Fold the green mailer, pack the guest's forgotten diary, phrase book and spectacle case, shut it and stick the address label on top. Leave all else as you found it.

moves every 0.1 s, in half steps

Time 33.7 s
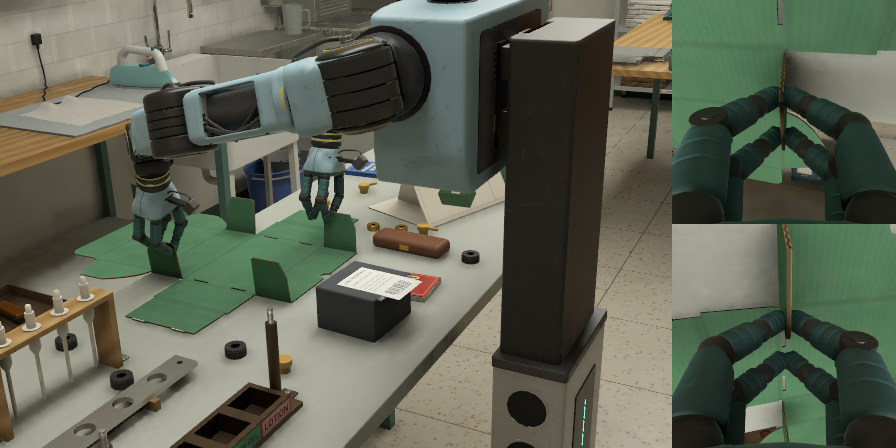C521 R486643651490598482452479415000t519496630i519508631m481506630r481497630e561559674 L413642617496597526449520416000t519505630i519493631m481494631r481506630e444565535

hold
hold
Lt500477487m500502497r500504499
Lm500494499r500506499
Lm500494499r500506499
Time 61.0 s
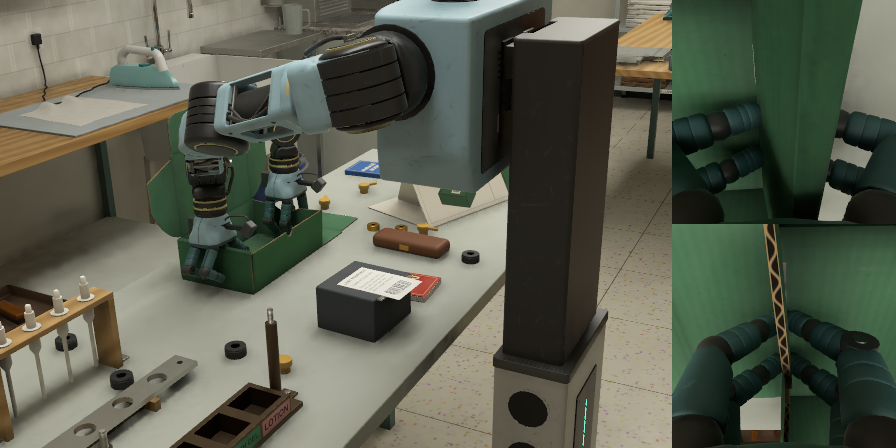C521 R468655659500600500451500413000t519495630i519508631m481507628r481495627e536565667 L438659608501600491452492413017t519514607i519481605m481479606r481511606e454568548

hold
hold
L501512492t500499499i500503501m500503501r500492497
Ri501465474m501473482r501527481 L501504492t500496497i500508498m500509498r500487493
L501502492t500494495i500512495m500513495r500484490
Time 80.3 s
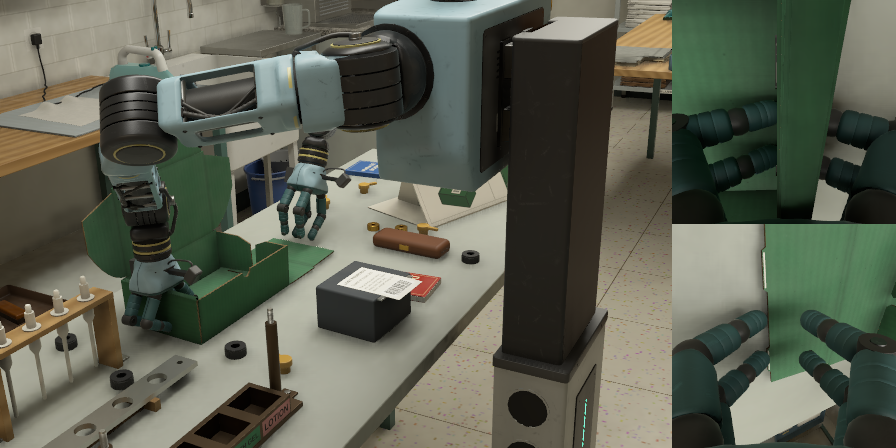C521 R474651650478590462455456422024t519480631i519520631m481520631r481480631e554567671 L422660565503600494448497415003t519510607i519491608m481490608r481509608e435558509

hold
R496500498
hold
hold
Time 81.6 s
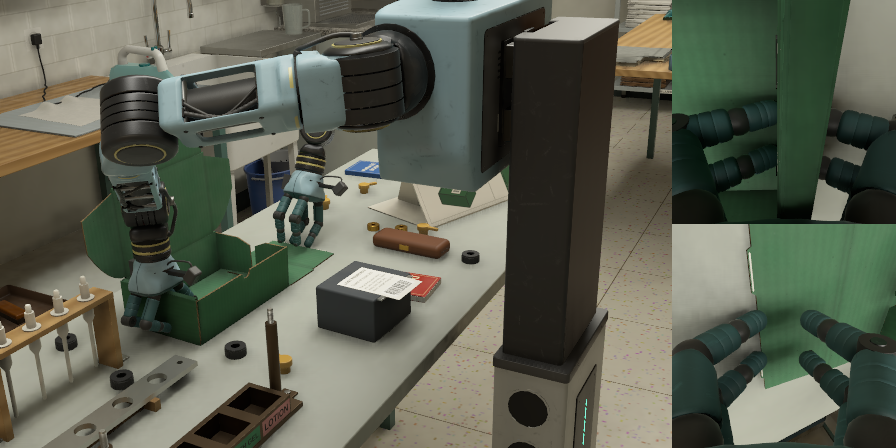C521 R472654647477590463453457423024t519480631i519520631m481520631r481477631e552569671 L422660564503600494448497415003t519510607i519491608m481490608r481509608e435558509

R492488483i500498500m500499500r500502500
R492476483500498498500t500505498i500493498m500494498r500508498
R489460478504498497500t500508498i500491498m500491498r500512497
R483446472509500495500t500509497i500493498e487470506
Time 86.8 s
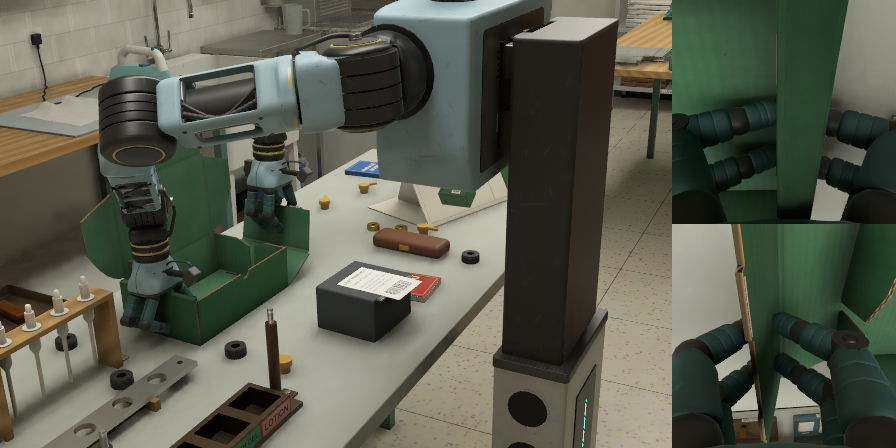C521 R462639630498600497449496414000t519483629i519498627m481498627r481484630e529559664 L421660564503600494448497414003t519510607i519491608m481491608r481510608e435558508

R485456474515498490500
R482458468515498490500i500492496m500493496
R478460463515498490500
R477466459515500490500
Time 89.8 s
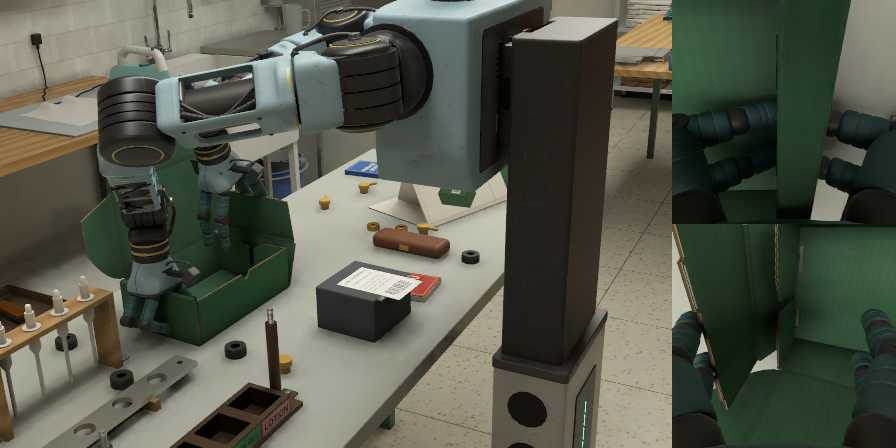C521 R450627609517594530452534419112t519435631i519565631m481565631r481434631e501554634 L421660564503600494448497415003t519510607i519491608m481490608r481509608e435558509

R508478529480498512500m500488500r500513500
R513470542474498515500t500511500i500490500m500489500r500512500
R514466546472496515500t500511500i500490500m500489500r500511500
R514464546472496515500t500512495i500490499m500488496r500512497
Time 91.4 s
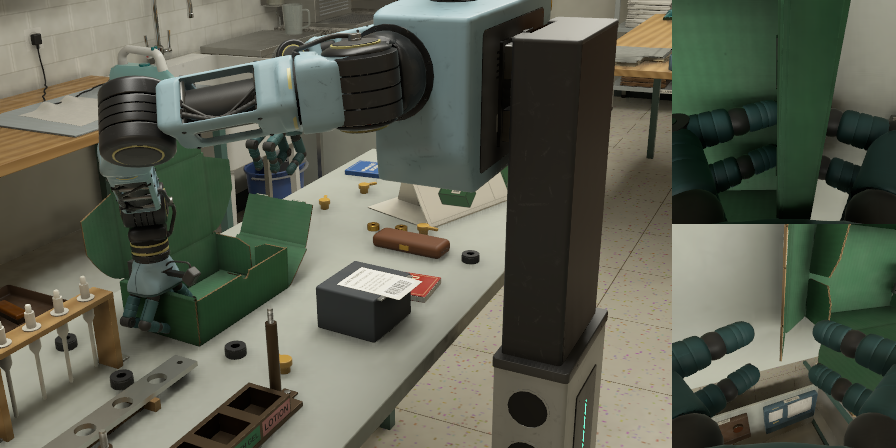C521 R465619642481592465456461419038t519473613i519527613m481527613r481473613e550556673 L421660564503600494448497415003t519510607i519491608m481490608r481509608e435558508

R514536530472500515500r500498500
R506550513472500515500
R503558504472500515500
R500562498474500515500
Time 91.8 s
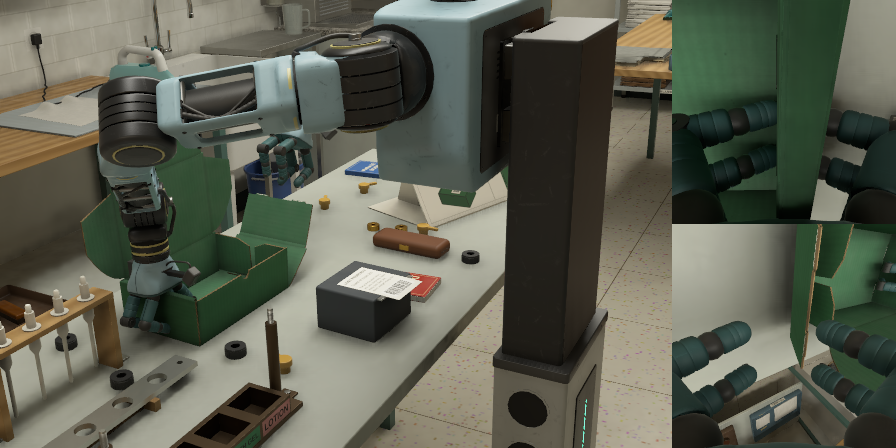C521 R467626646473582450461443428041t519471613i519528613m481528613r481471613e556562673 L421660564503600494448497414003t519510607i519491608m481490608r481509608e435558508

R497564494474500515500e497536492
R490566483478500513500e487540488
R483564472480500512500e480542485
R479556461483500510500
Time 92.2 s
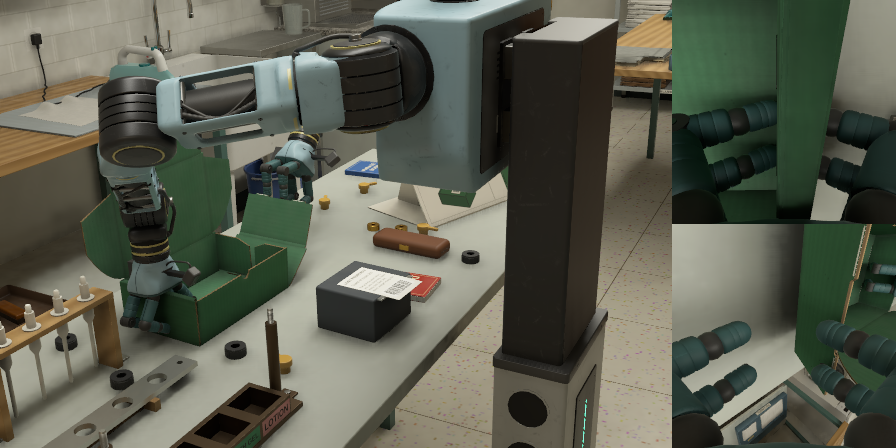C521 R465637643467572438466430437041t519471613i519529613m481528613r481471613e554569671 L421660564503600494448497414003t519510607i519491608m481490608r481509608e435558508

R475546455485502508500
R470528446487502506500
R466514437489500507500
R464500433491500505500
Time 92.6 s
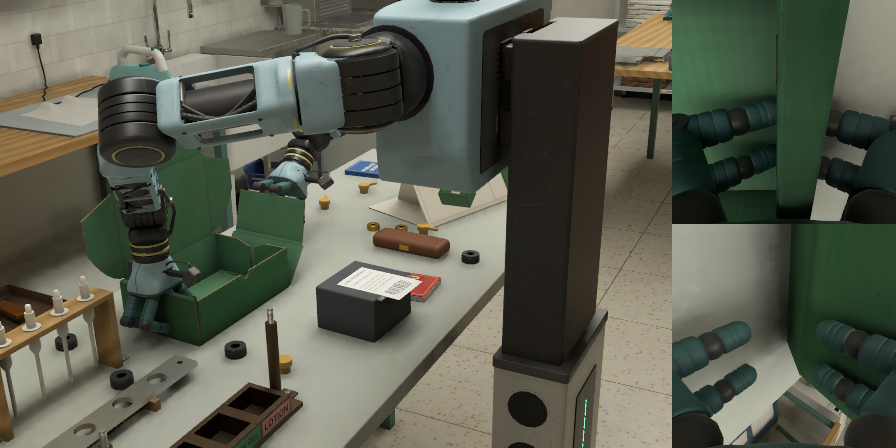C521 R461643634464564432469423444041t519471613i519529613m481528613r481471613e550575668 L421660564503600494448497414003t519510607i519491608m481490608r481509608e435558508

R462492431493500505500
R464486431
R462484431m500501500e467496492
R462486433504500497500
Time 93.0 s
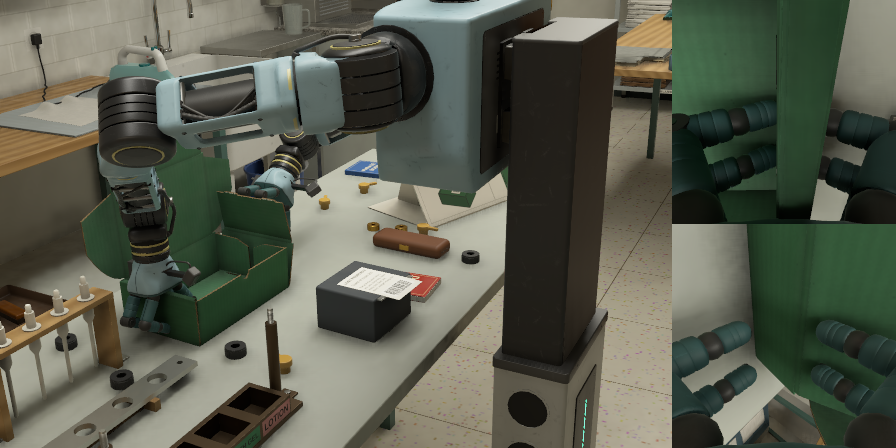C521 R454641622462561431471421446041t519471613i519529613m481528613r481471613e545577666 L421660564503600494448497414003t519510607i519491608m481490608r481509608e435558508

R464490433511500493500
R467500439522500489500
R472506448526500485500
R480506465522500489500m500503502
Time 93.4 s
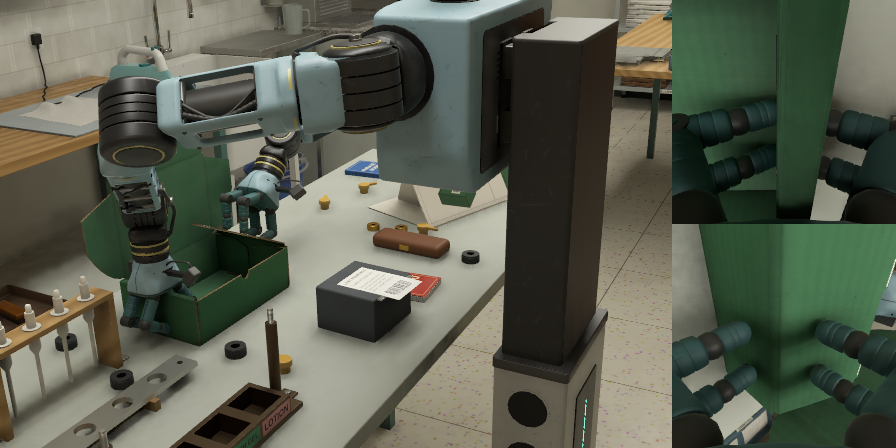C521 R449640612466570437467428439041t519471613i519528613m481528612r481471613e536573664 L421660564503600494448497414003t519510607i519491608m481490608r481509608e435558508

Ri500501500
hold
R495504489m500502501
Rr500501499
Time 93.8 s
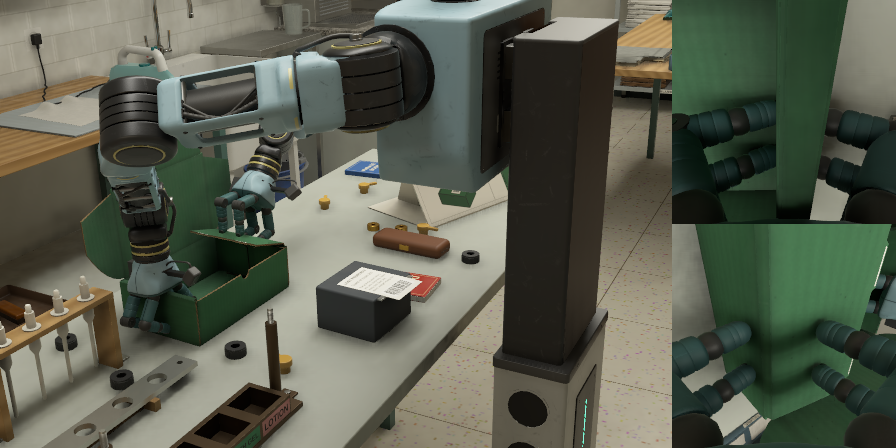C521 R448640612467574441464433435041t519471613i519529613m481529613r481471613e534571664 L421660564503600494448497414003t519510607i519491608m481491608r481510608e435558508

R497506490502498498500t500503497i500497497m500498498
R501514490513500492500r500501500
R505522491526502483500m500497497
R509528491535502478500t500499500i500497498r500500501
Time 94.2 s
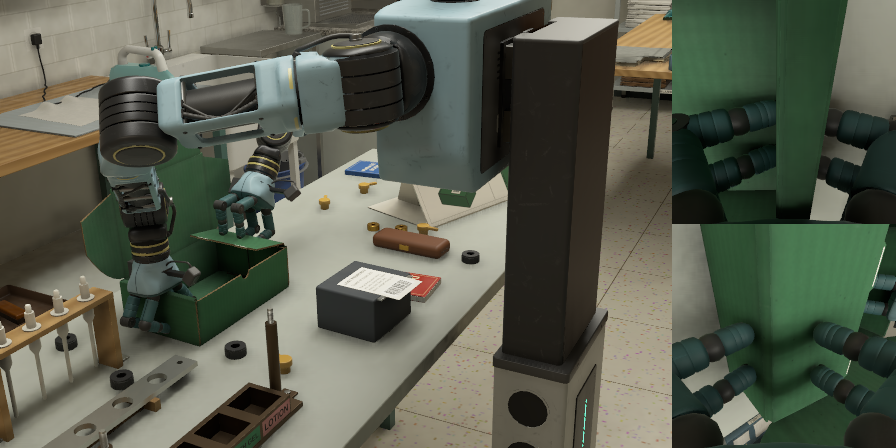C521 R448642611470579447461439431036t519474610i519526610m481527611r481471613e532569664 L421660564503600494448497414003t519510607i519491608m481491608r481510608e435558508

R509530495537502476500t500499501i500500499m500499500e450460482
R508530499537502478500t500502499i500497499m500497499r500504498
R504528502537502478500t500504498i500496499m500496499r500507497
R502526502537500478500r500506497
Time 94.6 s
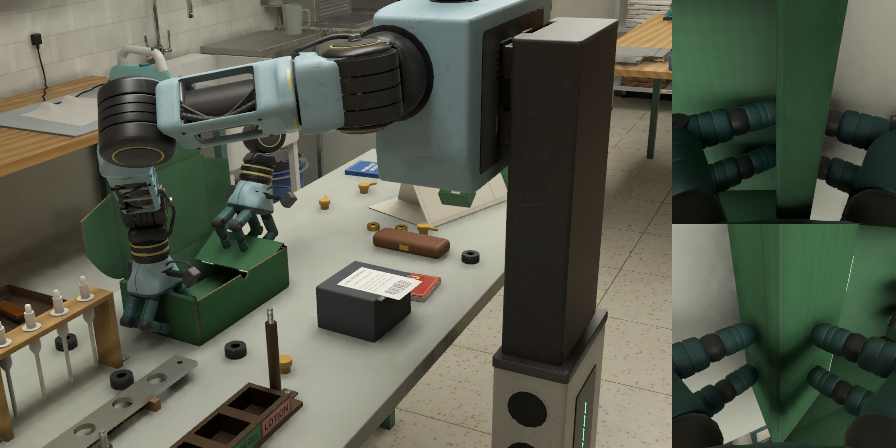C521 R450647611480592466454461421032t519475610i519524609m481524610r481474612e523563660 L421660564503600494448497414003t519510607i519491608m481490608r481509608e435558508

R502524502537500478500t500503498i500496498m500496498r500505497
R502522502535500480500t500503499i500496499m500497498
R501522504532500482500t500504499i500496499m500496498r500503497
R503520506529500481500
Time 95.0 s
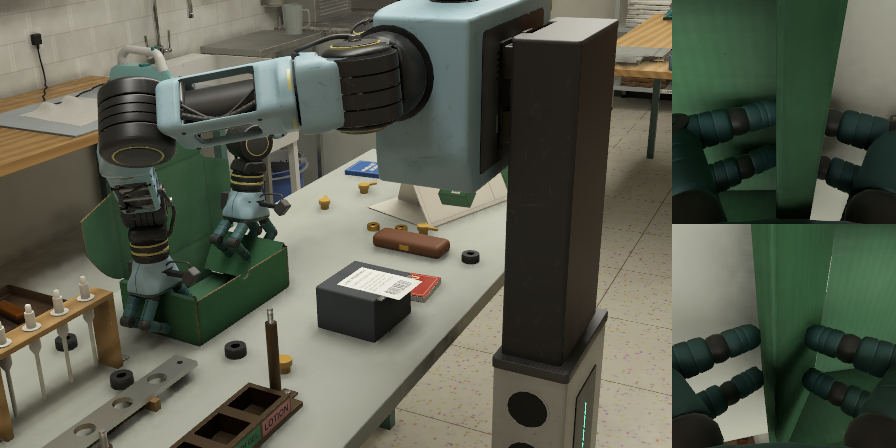C521 R451650612491598483451481415025t519479608i519520607m481521608r481478609e515561653 L421660564504600494448497414003t519510607i519491608m481490608r481509608e435558508

R505520509522500483500t500503499i500496500m500497499r500503498
R505520511516500484500t500503499i500496500m500497499
R504520513510500485500t500504499i500495500m500496499r500503499
R505522511508500487500t500504499i500495499m500496499r500503498
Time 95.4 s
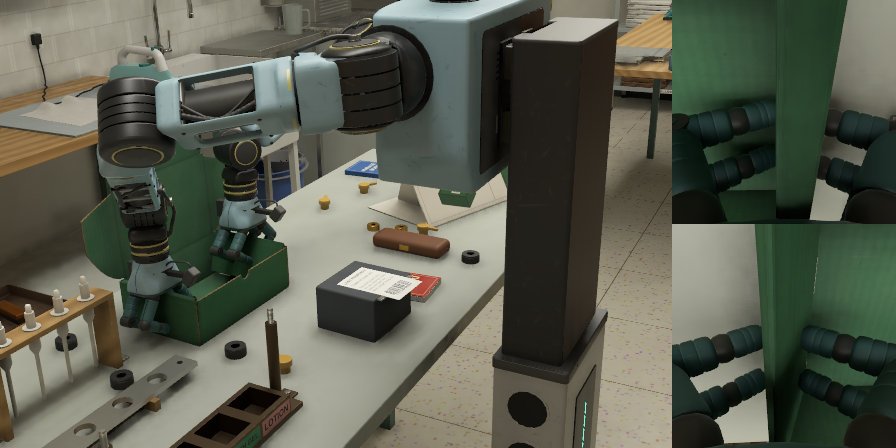C521 R451653614502600496450498414017t519483607i519516605m481517606r481481607e510562648 L421660564504600495448497414003t519510607i519491608m481490608r481509608e435558509

R505526509505500489500m500496499r500504498
R503530508505500493500
R503530506503500494500
R503530506i500498501
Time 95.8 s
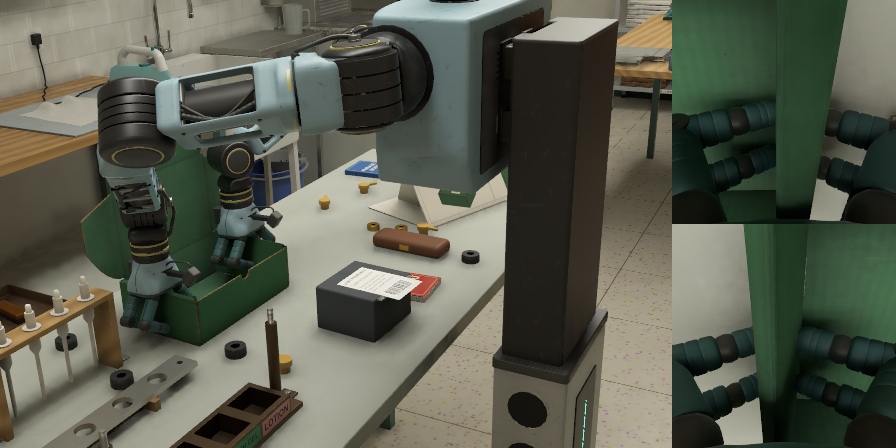C521 R452657614507600500450503414012t519485606i519514604m481514605r481484606e508564644 L421660564504600494448497414003t519510607i519491608m481490608r481509608e435558509

R503528506e495510489
R503524506i500499502
R503518506
Rt500503500i500496502m500497501r500502500
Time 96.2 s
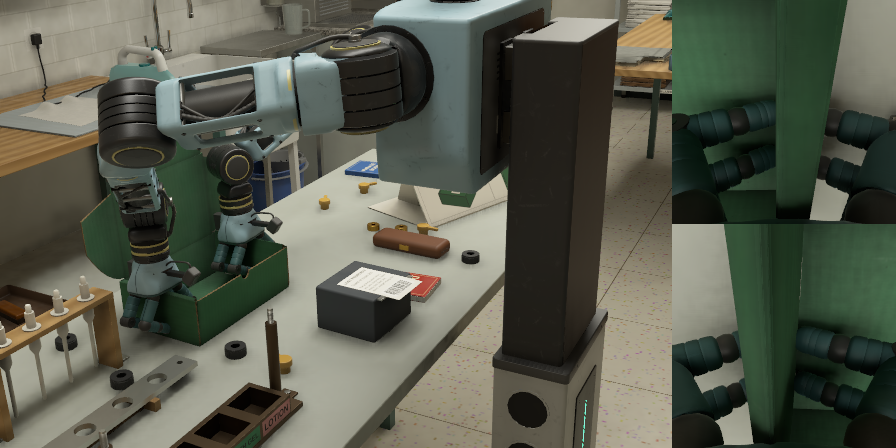C521 R452659614508600500450504414012t519485606i519513605m481514605r481484605e507565643 L421660564504600495448497414003t519510607i519491608m481490608r481509608e435558509

Ri500496501
Ri500496500m500497500
Rt500503499i500496499r500502499
hold
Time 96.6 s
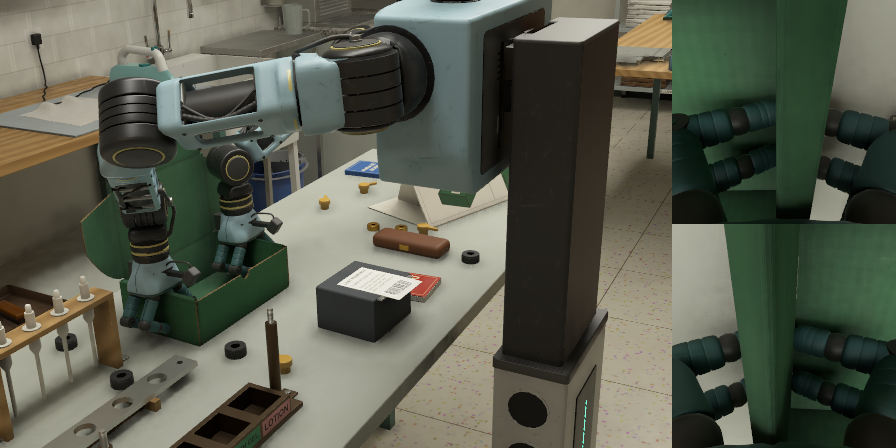C521 R452659614508600501450505414009t519487607i519512606m481512606r481485606e507565642 L421660564504600494448497414003t519510607i519491608m481490608r481509608e435558509

Rt500504498i500495498m500497498r500504498
R503508504t500507496i500491494m500492495r500509495
R503502504t500507495i500489493m500491493r500510494
R503498504t500509494i500488492m500490493r500511493
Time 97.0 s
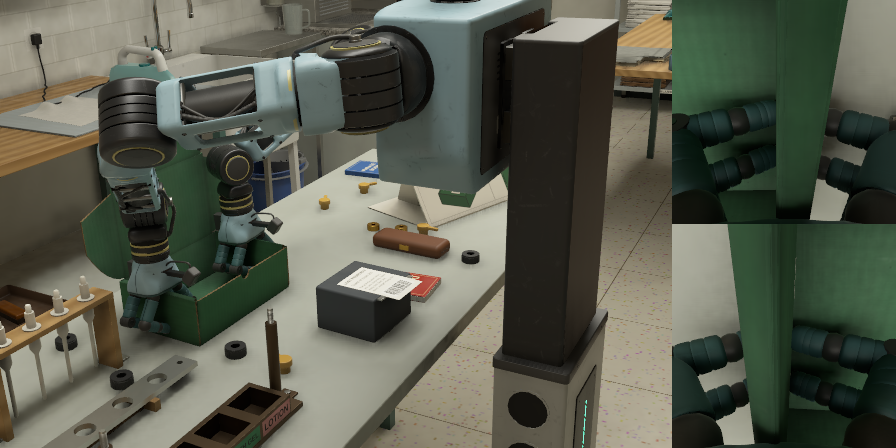C521 R452659615508600501450505413005t519488606i519510605m481509605r481487605e507565642 L421660564504600494448497414003t519510607i519491608m481490608r481509608e435558509

hold
R502496502i500489492m500491494r500510493
Rt500508495
Ri500489491
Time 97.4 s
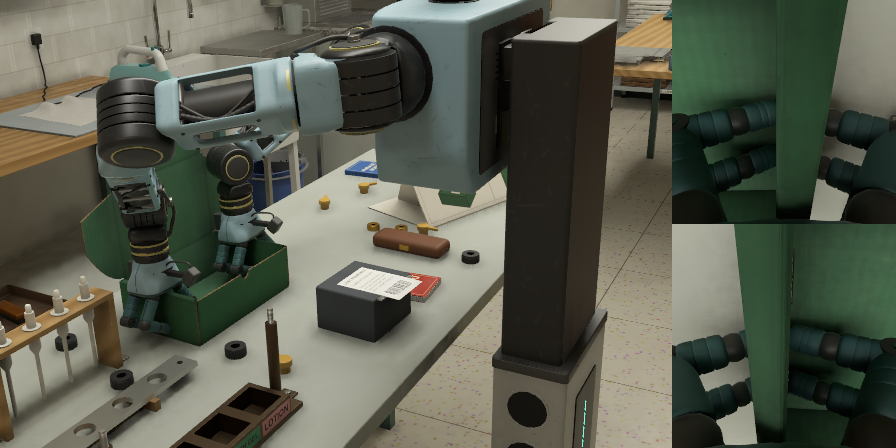C521 R452659615508600502450506413003t519489606i519509606m481508605r481488605e507565643 L421660564504600495448497414003t519510607i519491608m481490608r481509608e435558508

hold
hold
R502496502t500504497i500494495m500496496r500505496
R500494500t500500499i500500499m500500499r500500499
R500496500t500498500i500502500m500502500r500498500
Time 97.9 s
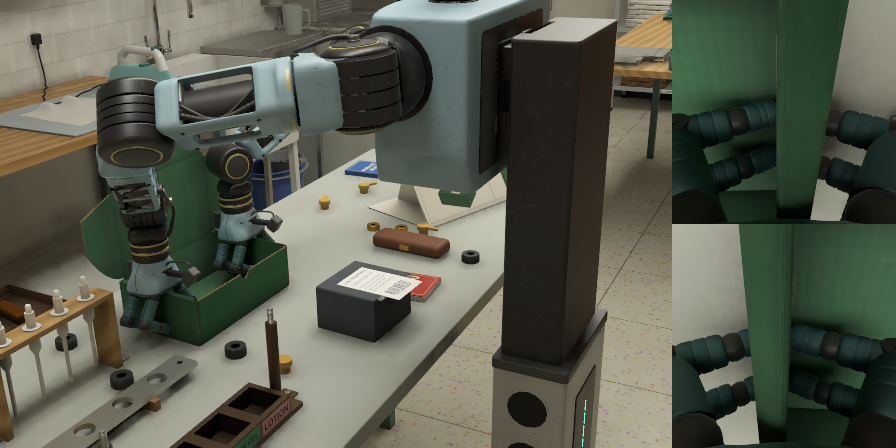C521 R452658615508600501450505413006t519488607i519510607m481509606r481487606e507564643 L421660564504600495448497414003t519510607i519491608m481490608r481509608e435558508

R502502502494500501500t500496500i500504500m500504500r500496500
R502508502t500496500i500504500m500504500r500496500
R501514504
R502516502i500501499m500501499r500501500
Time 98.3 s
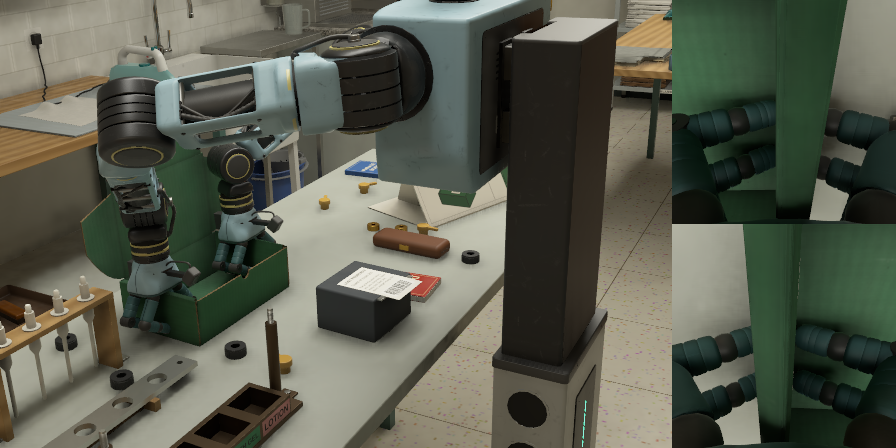C521 R452659615508600499450503413014t519484607i519514607m481513606r481483606e507565643 L421660564504600495448497414003t519510607i519491608m481490608r481509608e435558508

R501520504m500501499
R503524504i500500499
R503528504
R505528505
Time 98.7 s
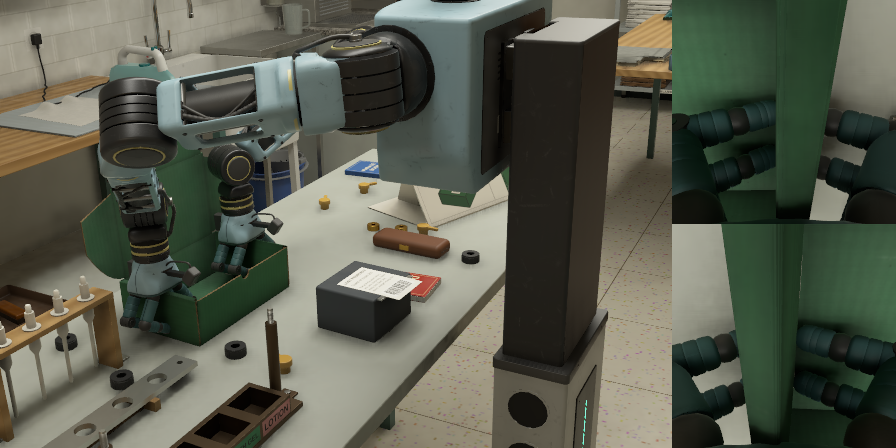C521 R452659615507600500450504413015t519484607i519515606m481514605r481485606e507566643 L421660564504600495448497414003t519510607i519491608m481490608r481509608e435558509

hold
hold
R507526507494502499500t500503502i500503503m500499504r500497503
hold
Rt500504501m500498503
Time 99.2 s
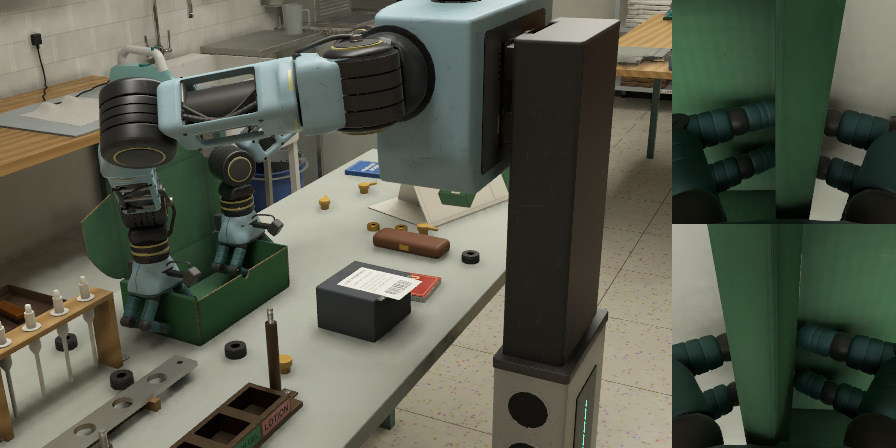C521 R451660615505600501450503413015t519485609i519516608m481514608r481483608e507566643 L422660564504600495448497414003t519510607i519491608m481490608r481509608e435558509

Rt500501499i500498500m500499500r500502500
Rt500505495i500490494m500492494r500510494
R507528507t500509492i500484488m500486488r500516488
R507530507t500511491i500484487m500484487r500516487
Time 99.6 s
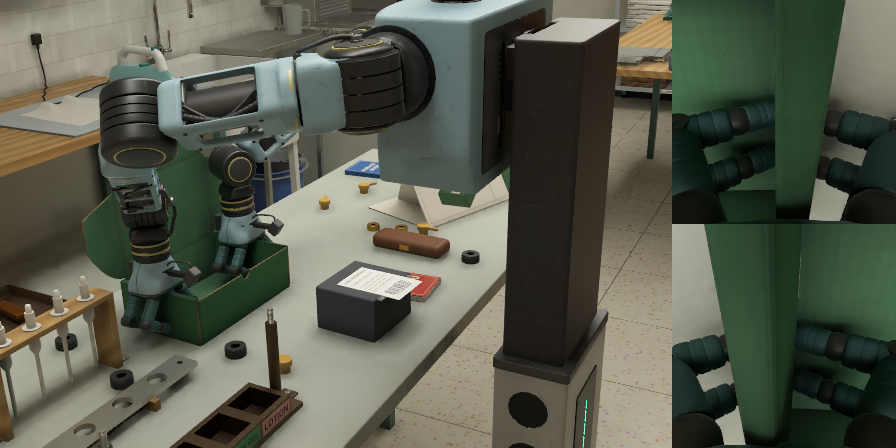C521 R452660615506600501450504413009t519487608i519512606m481511607r481486607e507566643 L422660564504600495448497414003t519510607i519491608m481490608r481509608e435558509

R507530507i500487489m500486488r500515488
R507532507i500488490r500514489
hold
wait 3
R505524505
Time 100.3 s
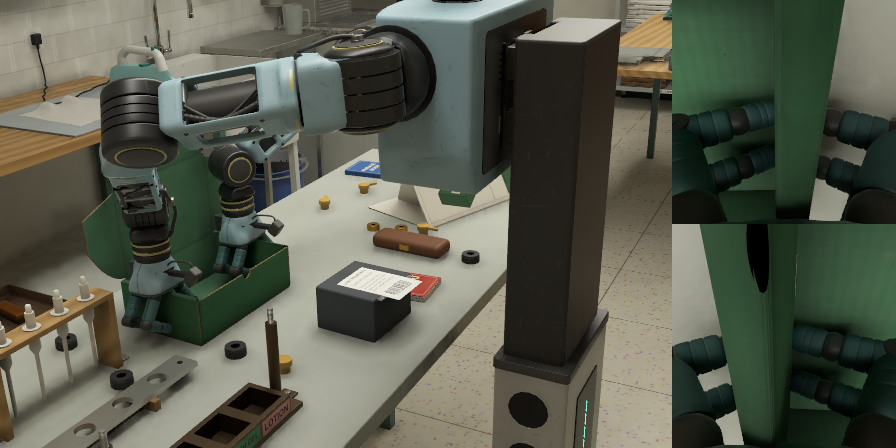C521 R452660615506600502450505413007t519487607i519510606m481510607r481487607e507566642 L422660564504600494448497414003t519510607i519491608m481490608r481509608e435558509

R505516505
R506512503
R504508502
R504508502488502500500t500511492i500489491m500488490r500516488
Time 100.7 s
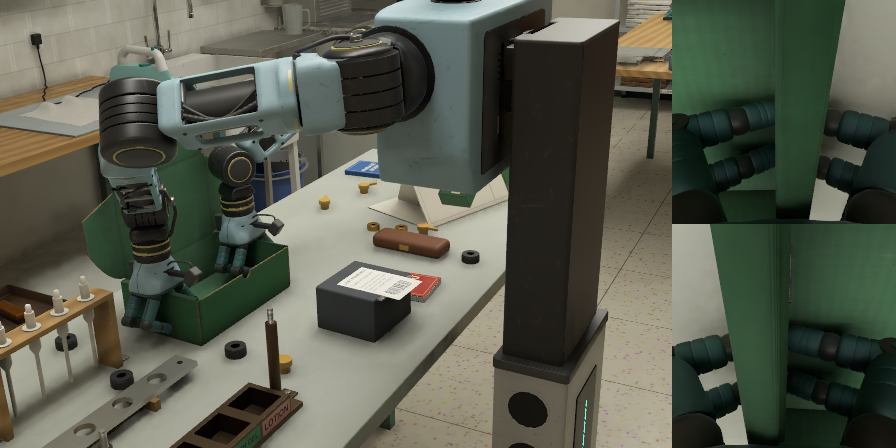C521 R452659615507600502450505413004t519488607i519508605m481507605r481487607e507566643 L422660564504600495448497414003t519510607i519491608m481490608r481509608e435558509

hold
hold
hold
R504514502
R504518502
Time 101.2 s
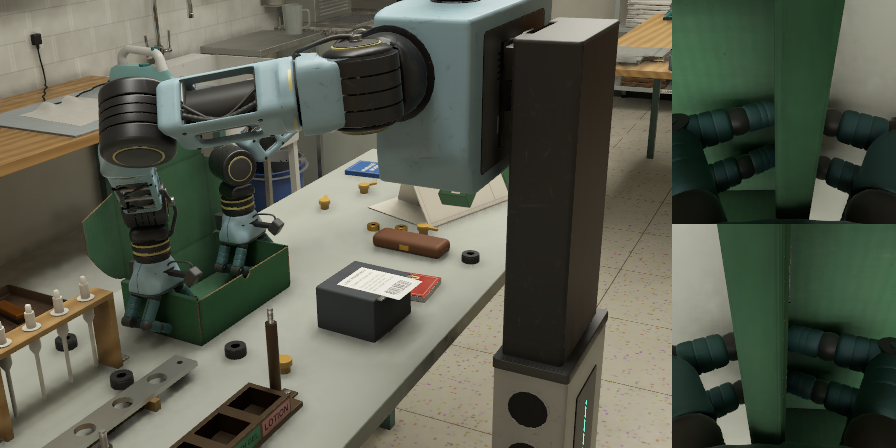C521 R452659615506600501450504413003t519488608i519508606m481507606r481488608e508566643 L422660564503600495448497414003t519510607i519491608m481490608r481509608e435558509

R504522502
R504528502
R506530503
R505534505
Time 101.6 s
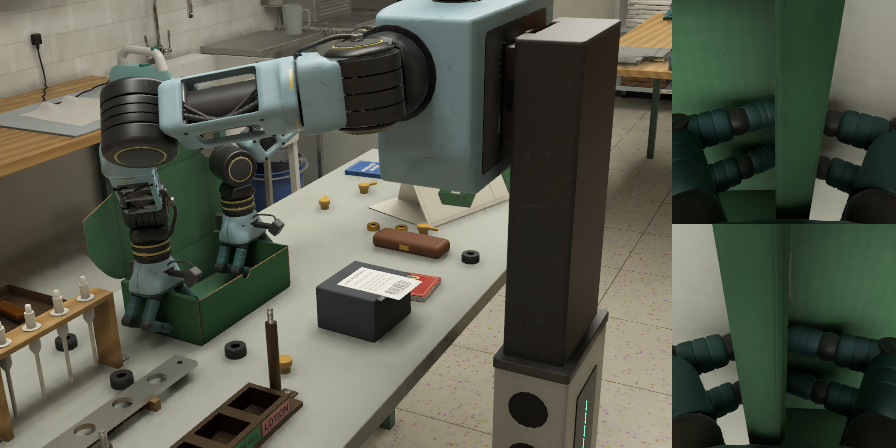C521 R452659615506600502450504413003t519488608i519507605m481507606r481488608e507566643 L422660564504600495448497414003t519510607i519491608m481490608r481509608e435558509

hold
hold
hold
Rt500506496i500494496m500494496r500509494
Rt500500501i500500501m500500501r500500501
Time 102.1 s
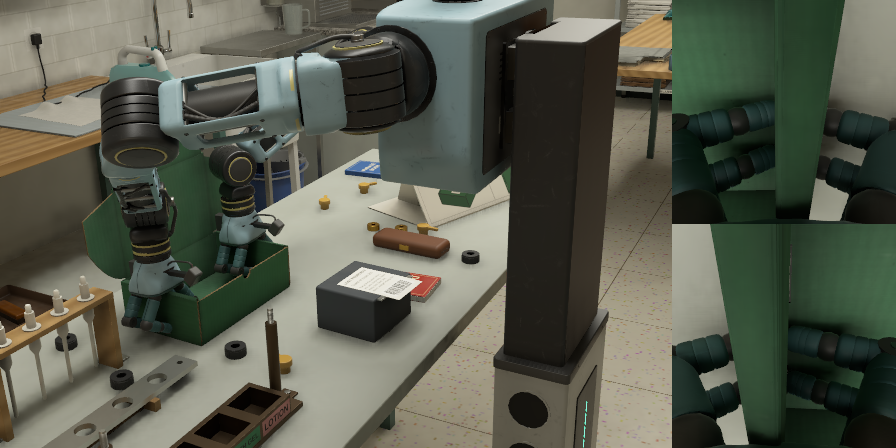C521 R452660615506600502450504413004t519488608i519508605m481507606r481487608e507566643 L422660564504600494448497414003t519510607i519491608m481490608r481509608e435558509

Rt500498500i500502500m500502500r500498500
Rt500498500i500503500m500503500r500498500
R505532505
Ri500501500m500501500
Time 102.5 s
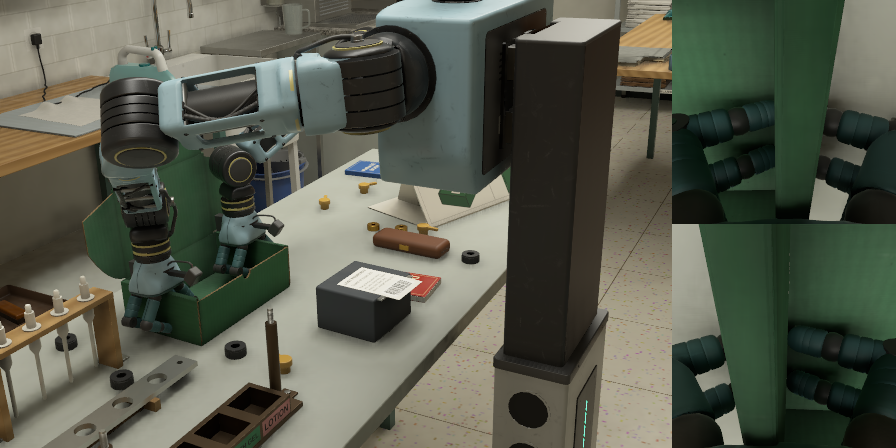C521 R452660615505600501450503413009t519485608i519510606m481509606r481484608e508566643 L422660564504600494448497414003t519510607i519491608m481490608r481509608e435558509

hold
hold
Rt500500499
R505532507t500501499r500501499
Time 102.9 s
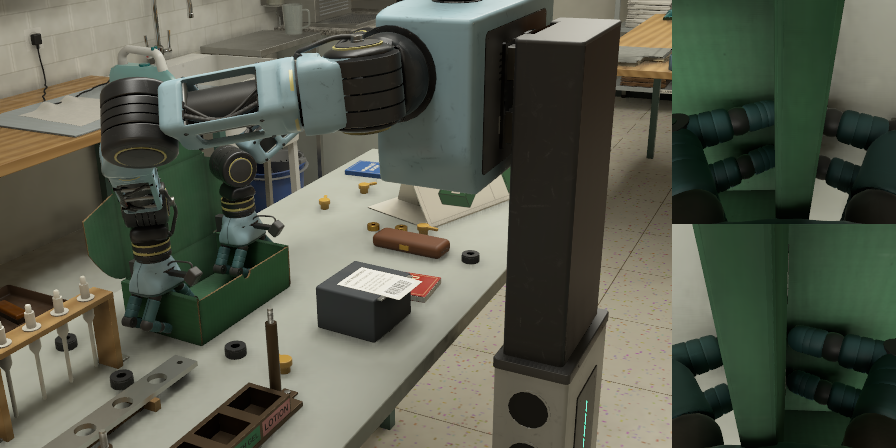C521 R452660615505600501450503413009t519485608i519510606m481510606r481484608e508566643 L422660564504600495448497414003t519510607i519491608m481490608r481509608e435558509

hold
hold
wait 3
Rr500502500
R505532505
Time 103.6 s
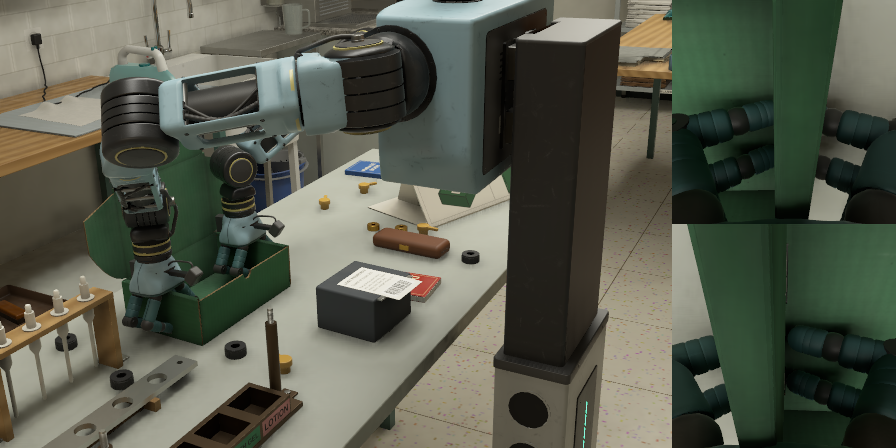C521 R452660615505600501450503413009t519485608i519510606m481510606r481484608e508566643 L422660564504600495448497414003t519510607i519491608m481490608r481509608e435558509

R505526505492500497500 L497514496
R503514504495500495500t500502500 L499510496
R505506505r500502499 L500508498
R509500507 L506506503
R520496515r500502499e513488524 L519504512e502498516
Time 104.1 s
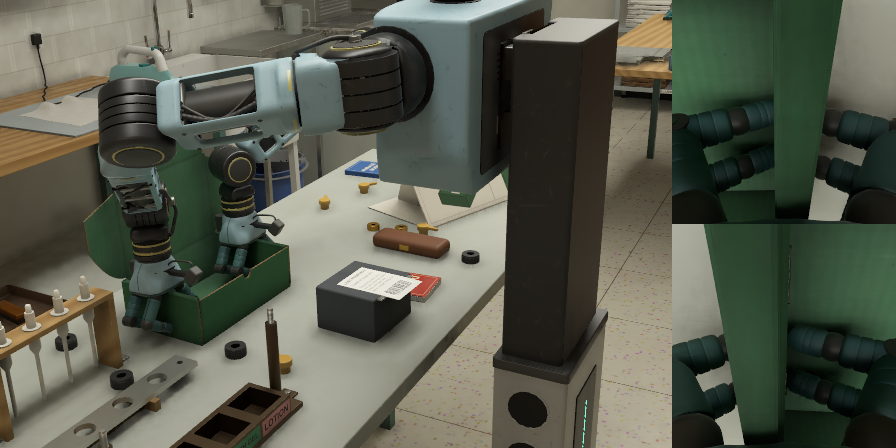C521 R452660615507600501451504413008t519486608i519510606m481510606r481485608e508566643 L422660564504600494448497414003t519510607i519491608m481490608r481509608e435558509

R537498527t500501499 L537504525
R556500539496502500500 L556504537
R569500547 L571502545
R574500552i500500499 L576502550
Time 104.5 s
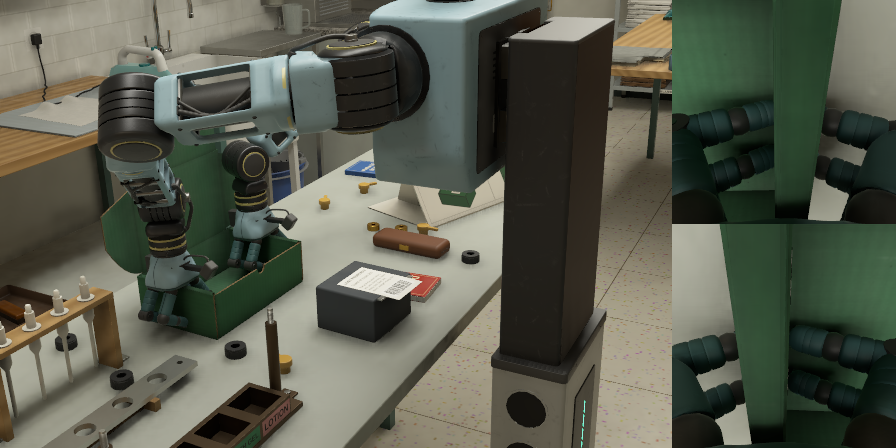C521 R459659621507600500450504413008t519486608i519510606m481510606r481485608e513563651 L429659570504600494448497414003t519510607i519491608m481490608r481509608e435557513

R574500552t500500499m500500499 L576502550
R568502549e550484549 L571502547
R559502542r500500499e542486537 L562502540
R545502530m500499499 L547502530
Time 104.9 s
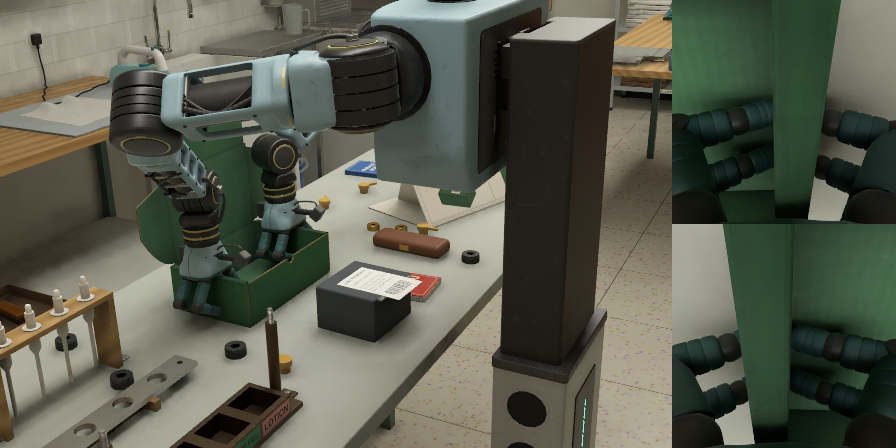C521 R471659629507600499450503414009t519486607i519511605m481510606r481486608e522560660 L441659578504600494448497414003t519510607i519491608m481490608r481509608e437558520

R526502515t500499500i500499499r500499500
Rt500499501i500499500
hold
Rt500501500 L502502498
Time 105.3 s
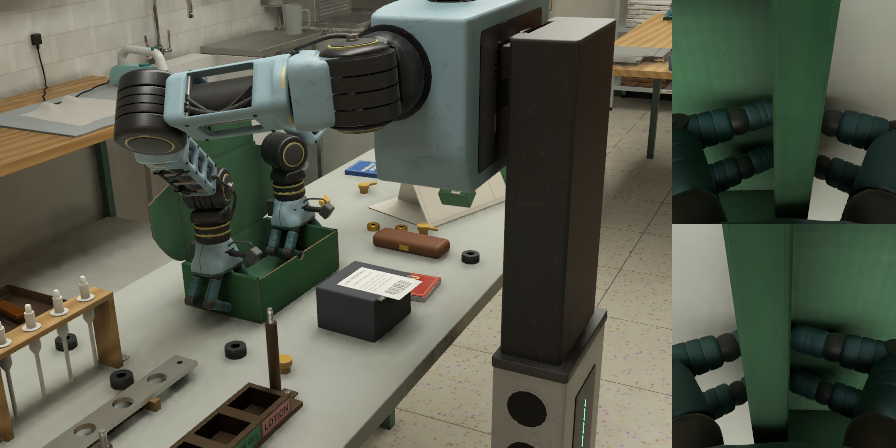C521 R474659631507600499450503414009t519485608i519510605m481510606r481485608e524559662 L444659580505600494449497414003t519510607i519491608m481490608r481509608e437558522

Rt500501500r500501500
Rt500491501i500513502m500513501r500491501 Lt500495497i500508494m500508494r500492494
Rt500490501i500517503m500517502 L500502498t500499500i500499500m500499500r500499500
R500500498t500491501i500515503m500515503r500491502 L500498498t500502500i500498500m500498500r500502500
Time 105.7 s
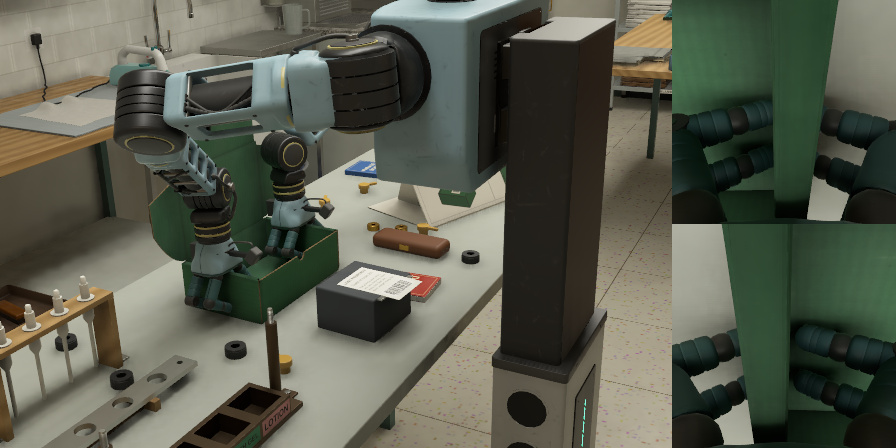C521 R474659631507600499450503414023t519479609i519518607m481518607r481480608e524559662 L444659580505600494448497414004t519510608i519490609m481490609r481510608e437558522

R500494498i500507502m500507502 L499494496t500504499i500496499m500496499r500504499
R500480500 L499480496t500511499i500489499m500490499r500511499
R500464500i500500501 L499464496t500514500i500485499m500485499r500515500
R502442498 L500442496t500510501i500489500m500489500r500511501
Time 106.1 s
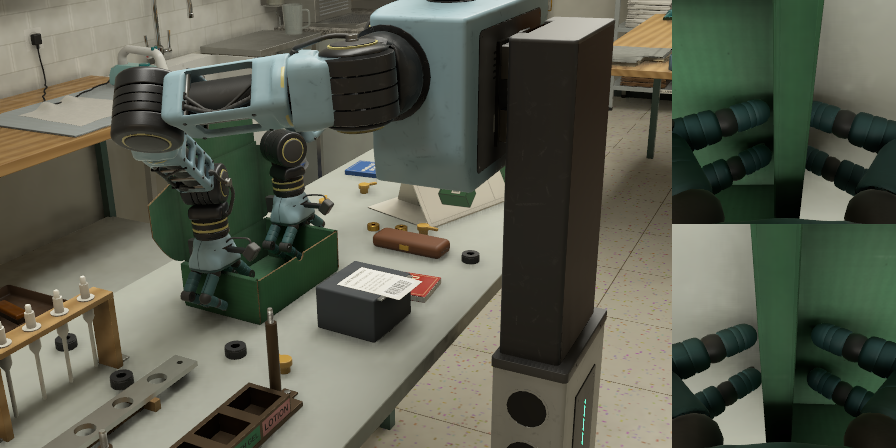C521 R474657632508600499450503414033t519476609i519525609m481525609r481476610e525557663 L444656580505600493448497414023t519520608i519481609m481481608r481519608e437556521

R504426497 L503426494t500505501m500494501
R508410497e520450517 L507410493t500501501i500499501m500499501r500502501e491444479
R513400496e526446519 L513400492500502500500
R524400503500498502500e540446521 L525402493500512500500e498456488
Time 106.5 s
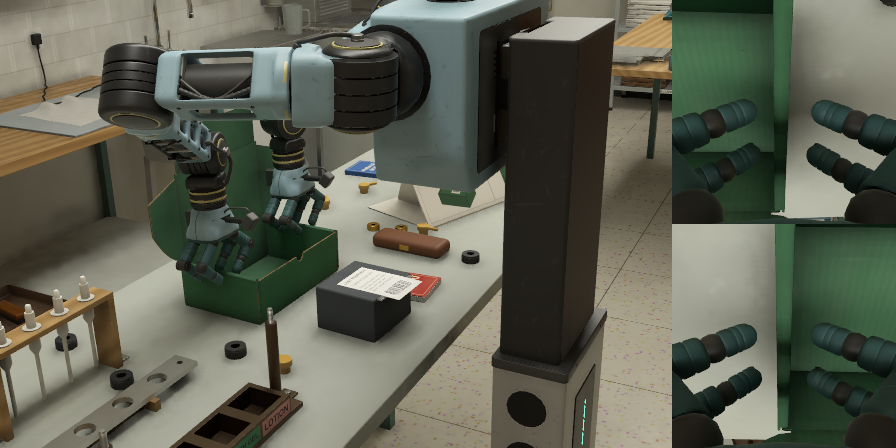C521 R475642631507600499450503414033t519476609i519525610m481525609r481476610e529549666 L445642579505600494448497414033t519525609i519475609m481475609r481525609e435547517

R538410521e559454528 L539412493502528500500e500454484
R550430549501498506500e583464532 L557434497504548499500e502466496
R561450578501496508500e606480535 L572456503506570499500
R562470598501496508500e613488530 L584476508506584499500
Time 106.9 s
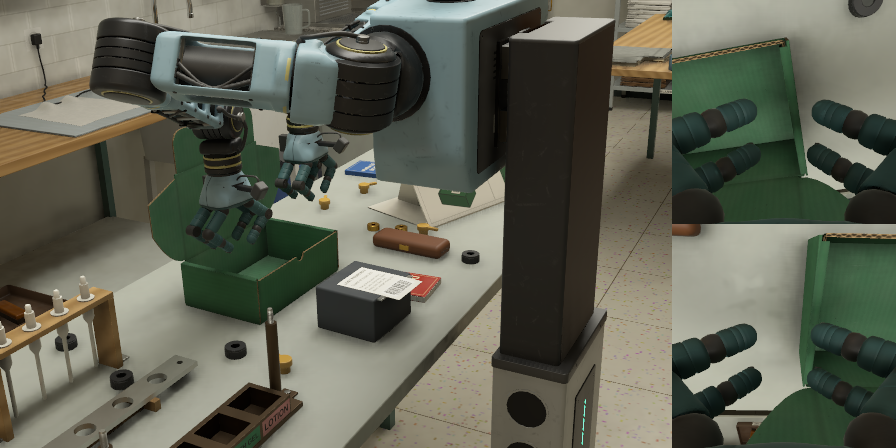C521 R482629638503600500451501413033t519476609i519525610m481525609r481476610e543542671 L453629578504600495429499430033t519525609i519475609m481475609r481525609e435540515

R559482612501496506500 L587484513508592501500
R547488621501496504500 L589488513508594499500
R535492625 L587488513508596499500
R519494625 L585490513508596499500
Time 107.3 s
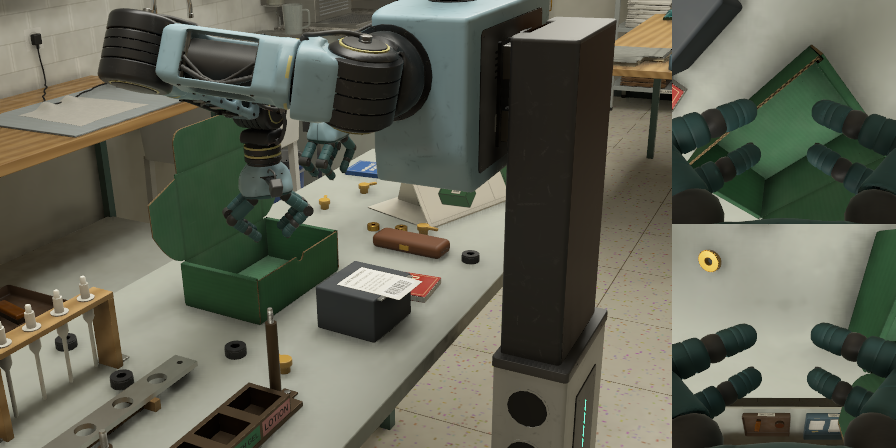C521 R490626656500600499453499412033t519476609i519525610m481525609r481476610e561543674 L466627581502600498404501472033t519525609i519475609m481475609r481525609e437538520

R501498623 L583492514506594499500
R479500618 L580498518504594499500e517500555
R454500613 L578502522502594498500e523500561
R437500603e422500494 L577504526502594500500
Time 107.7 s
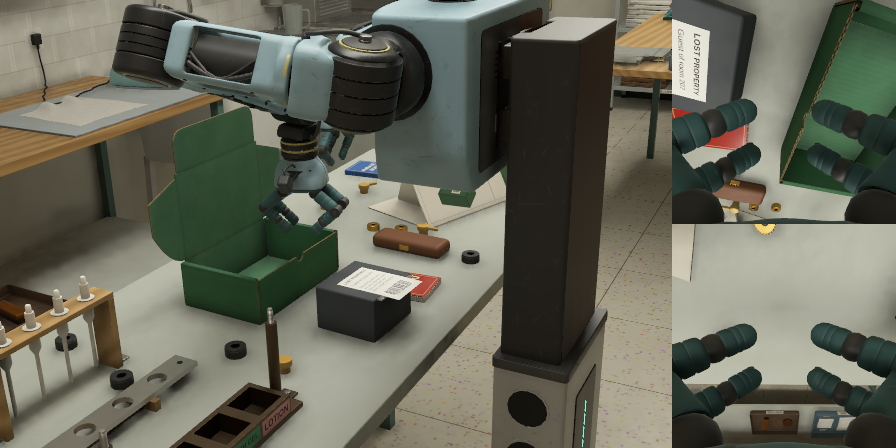C521 R489626680500600499453499412033t519476609i519525610m481525609r481476610e561544674 L482626585501600500407501536033t519525609i519475609m481475609r481525609e440538529

R428502592e411502489 L577504526502596500500
R436502575 L575504526502596500500
R453500551 L575504526502596498500
R472500529 L575504526502594498500
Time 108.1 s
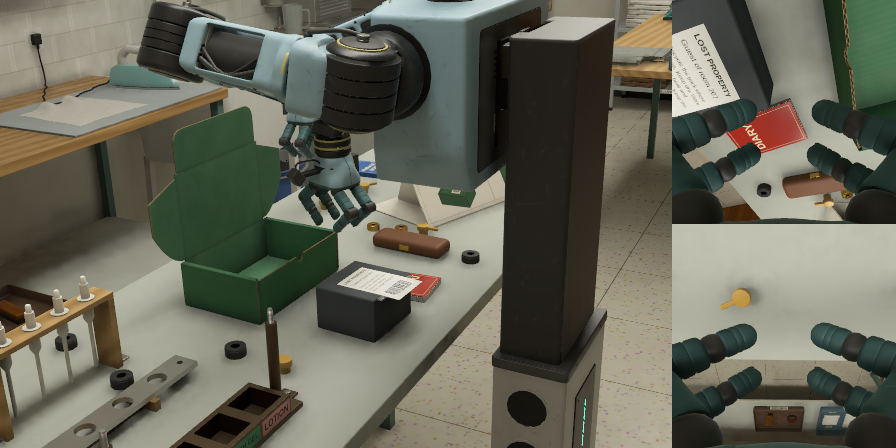C521 R478626694500600499453499412033t519476609i519525610m481525609r481476610e547545673 L495627590501600500441501581033t519525609i519475609m481475609r481525609e445539541

R486498512 L577508526504594499500
L575512528504594500500
L573518529504596500500
L569524529502596500500
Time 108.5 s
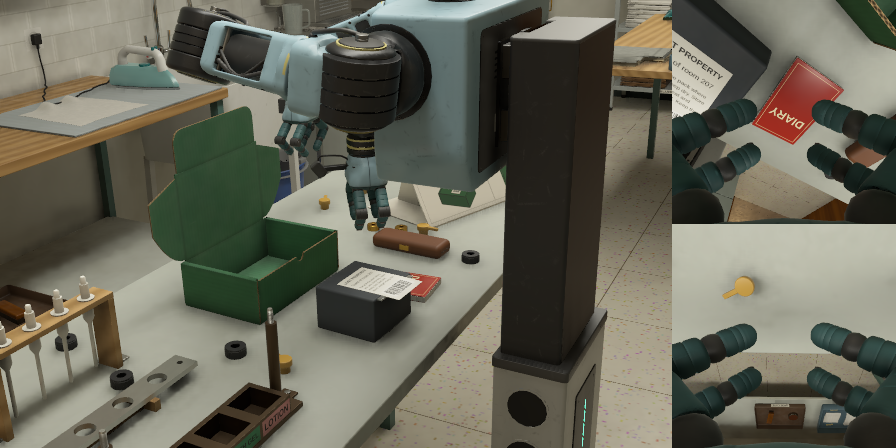C521 R476626696500600500453500412033t519476609i519525610m481525609r481476610e545545672 L508629595501600500495500600033t519525609i519475609m481475609r481525609e453543551

L567530531502596500500
L555526525502578498500
L534514514502546498500
hold
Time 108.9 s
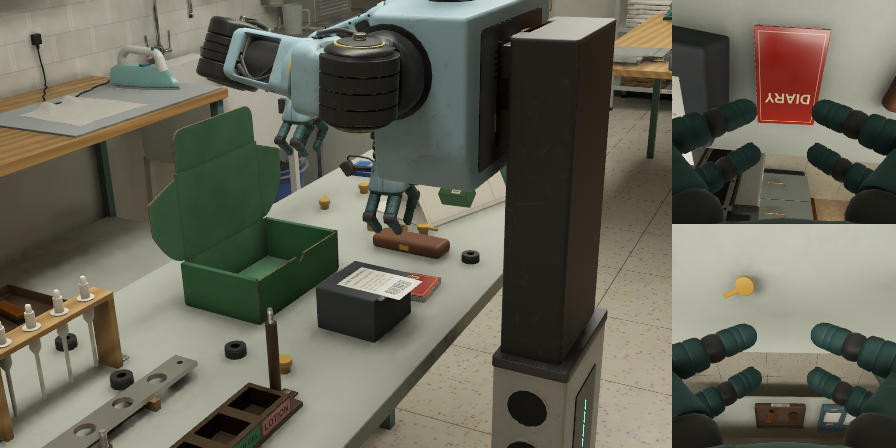C521 R476626696500600500453500412033t519476609i519525610m481525609r481476610e545545672 L518633600502600500542500591033t519525609i519475609m481475609r481525609e461547559

L502500496502504500500
L499500496
R500498496
hold
